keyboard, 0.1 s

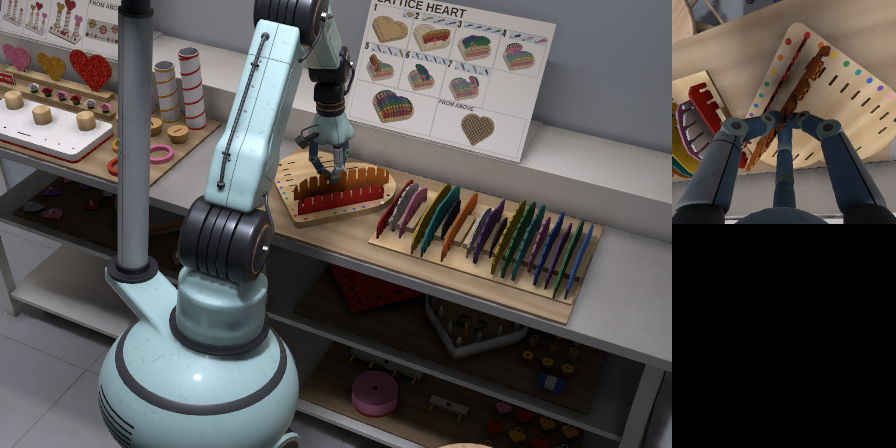R -4 1030 1500, 3 100 -9, -32 9 94, 1, tips 0 -11 146, 6 5 145, -6 5 146. Base. Camera 1906, 0 61 79, 100 0 0

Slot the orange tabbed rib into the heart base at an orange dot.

> f1 x1
